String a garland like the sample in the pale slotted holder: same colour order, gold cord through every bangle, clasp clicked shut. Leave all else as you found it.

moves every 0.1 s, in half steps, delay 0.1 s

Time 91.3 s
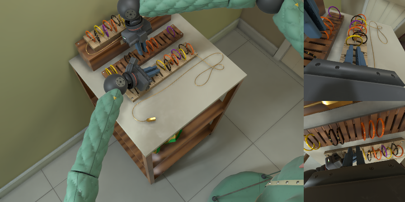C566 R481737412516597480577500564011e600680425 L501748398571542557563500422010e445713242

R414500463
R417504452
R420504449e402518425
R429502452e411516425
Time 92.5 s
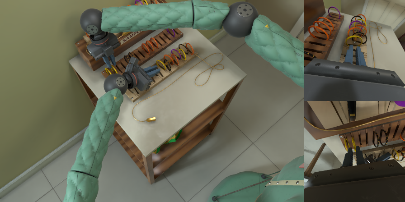C566 R455739397516597480578500563011e574683406 L501748398571542557563500422010e445712242

R504516499 L538498527
R504518501 L539500529
R504512501 L528498520
hold
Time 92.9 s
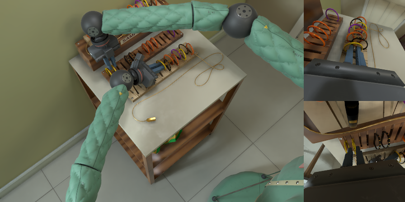C566 R455743398516597480578500563011e574685406 L507748403571542557563500422010e446713248

L507496502
hold
R503498500
hold
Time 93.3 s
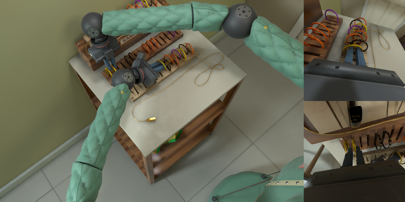C566 R455743397516597480578500563011e574686406 L508748404571542557563500422010e446713249

hold
hold
R506496500
hold
hold
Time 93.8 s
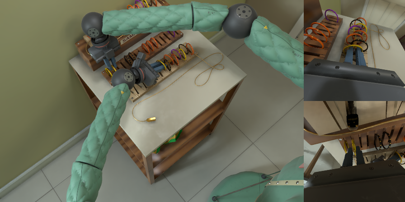C566 R455743398516597480578500563011e574686406 L508748404571542557563500422010e446713249

hold
R501498499500500500489 L503496500500500500490
hold
hold
hold
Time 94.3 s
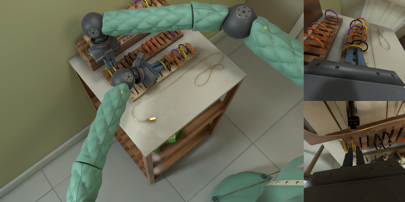C566 R455743398516597480578500563003e574686406 L508748404571542557563500422003e446713249

R504492501 L501498496
R503476500 L495498480
R507456499 L486496466
R520436497e501476496 L488498470
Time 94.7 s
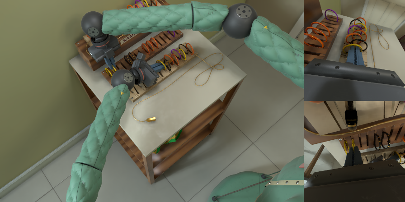C566 R455740398516597480578500563003e574684406 L507748401571542557563500422003e445713245

R540426503e517470512 L495498486499500501510
R566440528e542480535 L503498497499500501507
R584472549e559496549
R593492550501500501500e574502556 L504498501500500500500
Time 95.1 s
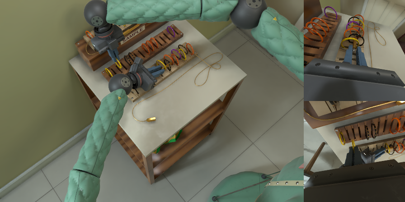C566 R465728402516597481578500562003e587677416 L506748398570543557563500422010e445713243

R591498531507502504500e581500555 L497496497
R585500507517508512500 L478494480e499506484
R578498486525512517500 L461494465
R574498470529512519500 L468494470
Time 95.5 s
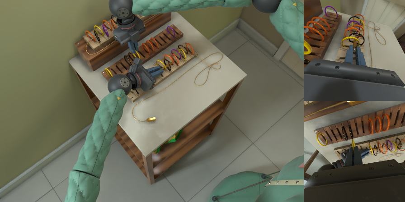C566 R483729407509599489580500560003e607672428 L502748396570543557563500422010e444712238

R574502464529512519500 L486498486
R570510466528512520500 L497498497
R563518467525512517500e549486516 L501498501
R550536468515508510500e527500510
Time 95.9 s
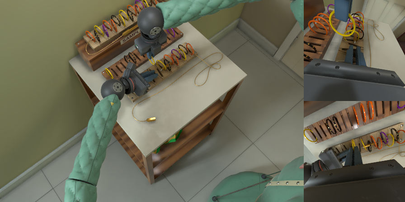C566 R498730400494599511585500552003e623667434 L499747393570543557563500422010e444713236

R534546472e507520507
R520540483500500500500
R507518496
R503502500
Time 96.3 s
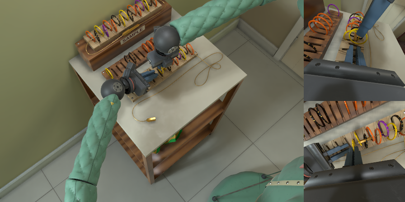C566 R504739395491598515587500550003e625669435 L499748393571543557563500422010e444713237

hold
hold
hold
hold
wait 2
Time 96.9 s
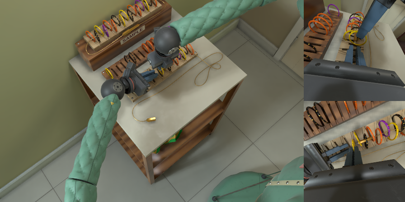C566 R504739395491598515587500550003e625669435 L499748393571543557563500422010e444713237

R501496499
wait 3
R503506500
R503514500
R503516500
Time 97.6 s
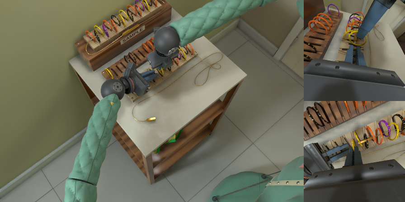C566 R504740395491598515587500550003e625670435 L499747393570543557563500422010e444713237

R503512500
R503506497
hold
R503498500
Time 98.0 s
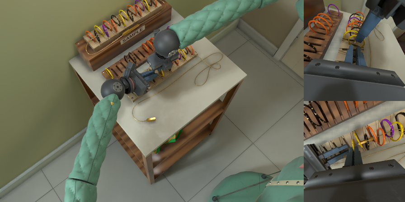C566 R504743395491598515587500550003e624671435 L499748393571543557563500422010e444713237

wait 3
R501496499500500500510
R501496499500500500508
hold
hold
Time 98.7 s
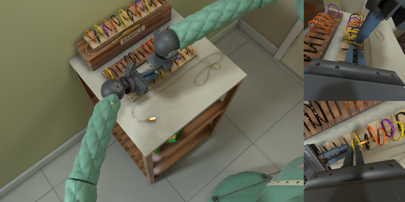C566 R504743395491598515587500550011e624671435 L499748393571543557563500422010e444713237

R503490500
R503474500
R490468507496498499500
R467476521487494493500e465510490
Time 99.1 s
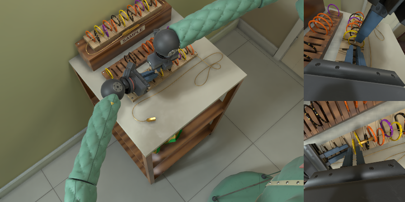C566 R503740395491599515587500550011e624670435 L499748393571543557563500422010e444713236

R443488536480492486500e441524482
R427494543475490483500e420538475
R421496548471488481500e407546467
R421494548472488483500e399546459
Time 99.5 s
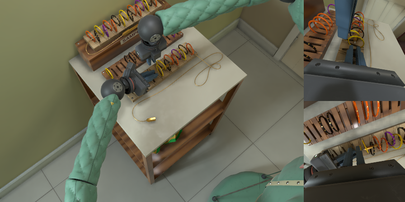C566 R492738401500600502584499555011e615673432 L499748393570543557563500422010e444713236

R429498544475488483500e396546450
R437500539478490485500e398544446
R457502528485492490500e422536453
R481504512e452526471
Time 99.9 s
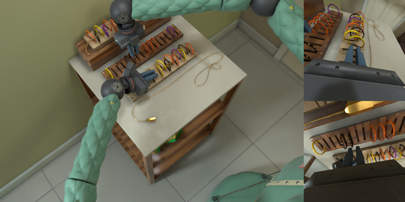C566 R475738412515597481578500562011e593681421 L499748393571543557563500422010e444712237

Re478514485
hold
hold
hold
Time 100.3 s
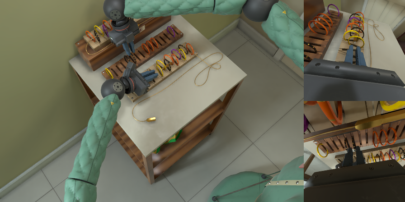C566 R474739413516597480578500563011e593682421 L499747393570543557563500422010e444713237

hold
R503508500 L521498513
R503516500 L538498525
R503518500 L539500526
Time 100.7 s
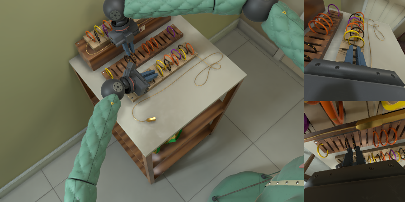C566 R474740412516597480578500563011e592683421 L501748395571542557563500422010e445713240

R503512500 L527498519
L515496507
L507496502
hold
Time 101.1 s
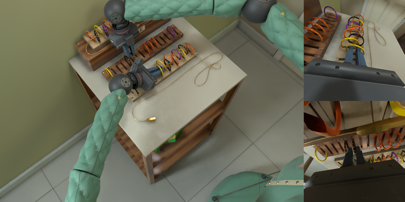C566 R473743413516597480578500563011e592684421 L506748398571543557563500422010e445713243

hold
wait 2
R504498499500500500489 L501496499500500500490
hold
R503496500
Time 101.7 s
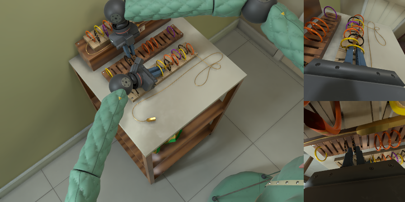C566 R474743413516597480578500563003e592684421 L506748398571542557563500422010e445713243

L503498500
hold
hold
R503486500 L492498500
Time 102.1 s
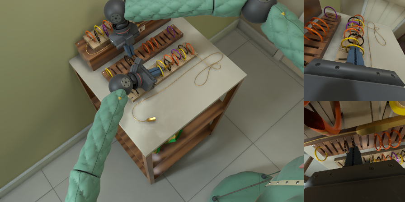C566 R474743413516597480578500563003e592684421 L506748398571542557563500422003e445713243

R503468500 L470498495
R507446493 L466496494e501510499
R514430483 L479498495e501506504
R524422476 L496498499501500501510e501504510
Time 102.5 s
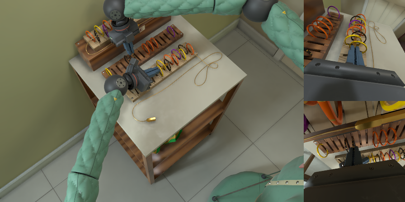C566 R474735412516597480578500563003e594679421 L500748397571542557563500422003e445713241

R534424472500498503500 L501498499501500501507e501508507
R547448465503492503500 Le503510511
R564492457506484506500 L503498500499500501500
R573528457506482506500e549512530 L490496490
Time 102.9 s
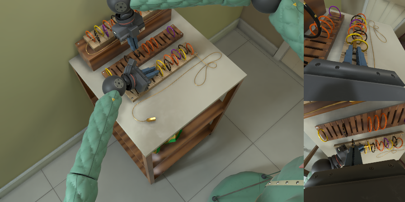C566 R482723405515597483575500566003e603673426 L500748397571542557563501422010e445713241

R570548460506482506500e546520528 L469496474
R556554466504486504500e531526520 L461494468
R534556472 L473496478
R517542483 L492496491
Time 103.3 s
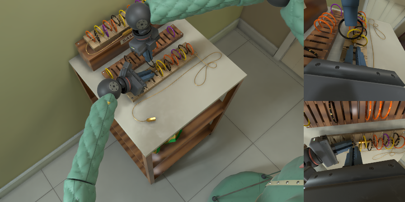C566 R494732398513599488567500574003e611675431 L494748393570543557563500422010e444713235

R509526494
R504510501
hold
hold
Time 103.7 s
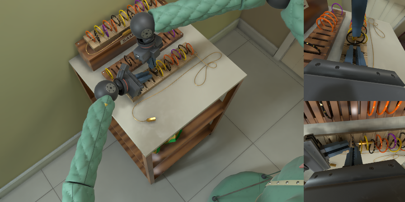C566 R496739396513598488567500574003e613679432 L493748392570543557563500422010e444713235

hold
R504510499
R504522499
R504524499
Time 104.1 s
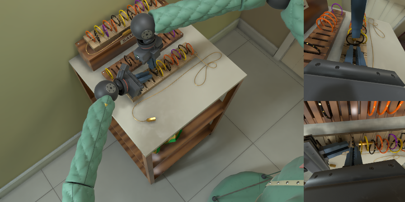C566 R496741396513598488567500574003e613680432 L493748392570543557563500422010e444713235

R503514500
hold
R503504500
hold
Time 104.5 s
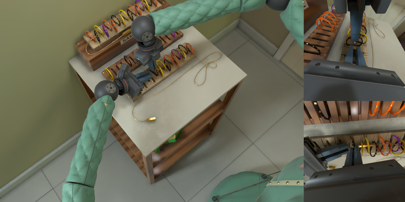C566 R496743396513598488567500574003e613681432 L493748391570543557563500422010e444713235

hold
R503504500501500501510
R503504500501500501508
hold
hold
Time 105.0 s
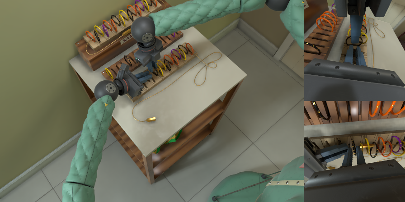C566 R496744396513599488567500574011e613682432 L493748392570543557563500422010e444713235

R503486497
R503472497
R503468514500502500500
R504476544497506497500e494496497
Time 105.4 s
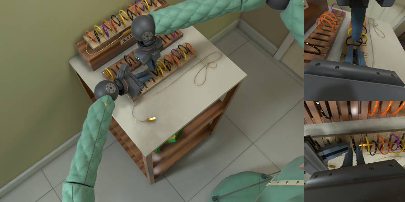C566 R496741396512599489567500574011e613680432 L493748392570543557563500422010e444713234

R505482571496510496500
R506486586496510496500
R506490595496512496500
R504494599494512497500
